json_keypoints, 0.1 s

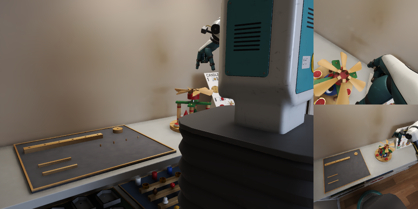R 479 -471 1135, 0 0 -100, 97 -24 0, 71, tips 15 -12 123, 15 105 124, 6 44 74, -10 40 66, -21 39 60. Base. Camera -247 580 1205, 70 -69 -20, -70 -71 0
{"arm": {"points": [478.7, -471.0, 1254.8, 434.5, -460.1, 1134.8, 523.0, -482.2, 1134.9], "thumb": [14.8, -11.9, 123.1], "index": [15.2, 104.9, 124.0], "middle": [6.5, 43.8, 74.4], "ring": [-9.8, 39.9, 66.1], "little": [-21.0, 38.9, 59.6]}, "base": [0.0, 0.0, 0.000]}

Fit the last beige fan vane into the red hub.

{"done": true}
